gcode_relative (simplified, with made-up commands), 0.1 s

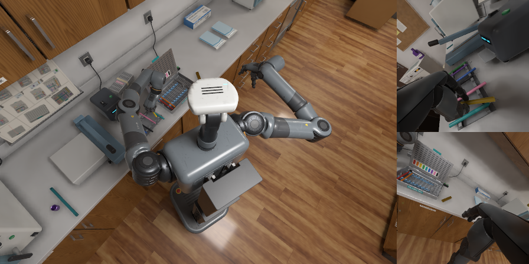R 345 -495 248, 0 0 -100, 100 0 0, 96, tips 17 -13 122, 29 106 123, 6 107 125, -18 107 121. L 553 49 66, 1 0 -100, 50 -87 1, 0, tips 16 -35 123, 24 -55 125, 6 -44 64, -13 -41 57. Base. Camera -150 187 1121, 36 -26 -90, -52 -85 4

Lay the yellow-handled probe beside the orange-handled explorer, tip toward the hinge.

T2 G91 G1 X2.7 Y-5.6 Z4.1 A-0.7 B-0.3 C-6.3 S0.0
T2 M100 (middle) 0.0 -1.1 -0.3
